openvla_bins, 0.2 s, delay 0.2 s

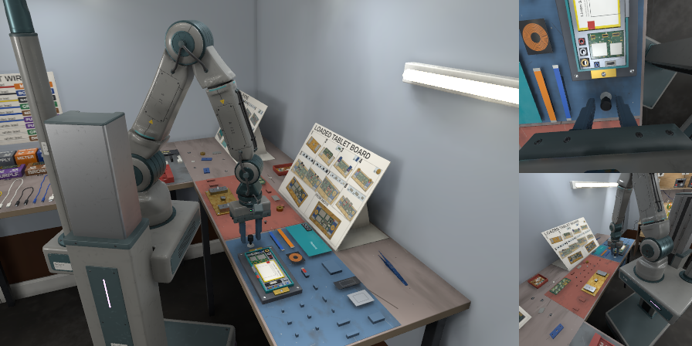R -26 191 1050, 1 91 42, -93 15 -32, 36. Base. Camera 636, 0 -91 -41

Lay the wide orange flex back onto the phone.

153 115 150 127 128 129 48 128 128 128
